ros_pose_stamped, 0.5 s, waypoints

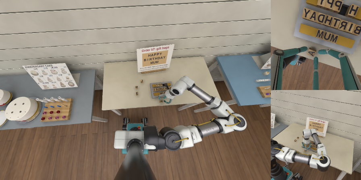R 356 -273 51, 1 7 -100, -12 -99 -7, 33, tips 0 -38 200, 13 8 200, -13 8 200. Base. Camera 110 -9 923, 36 1 -93, 1 -100 -1
pose: {position: {x: 0.3557, y: -0.2726, z: 0.0508}, orientation: {x: -0.998, y: 0.059, z: -0.004, w: 0.034}}
gripper: {position: 0.0329}
thumb: {thumb_x: 0.0000, thumb_y: -0.0379, thumb_z: 0.2000}
index: {index_x: 0.0132, index_y: 0.0079, index_z: 0.2000}
middle: {middle_x: -0.0132, middle_y: 0.0078, middle_z: 0.1999}
base: {forward: 0.0000, left: 0.0000, turn_left: 0.000}

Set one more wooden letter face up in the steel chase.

pose: {position: {x: 0.3451, y: -0.2726, z: 0.0463}, orientation: {x: -0.999, y: 0.006, z: -0.002, w: 0.035}}
thumb: {thumb_x: 0.0000, thumb_y: -0.0377, thumb_z: 0.2000}
index: {index_x: 0.0130, index_y: 0.0078, index_z: 0.2006}
middle: {middle_x: -0.0125, middle_y: 0.0076, middle_z: 0.1997}
base: {forward: -0.0001, left: 0.0000, turn_left: 0.000}
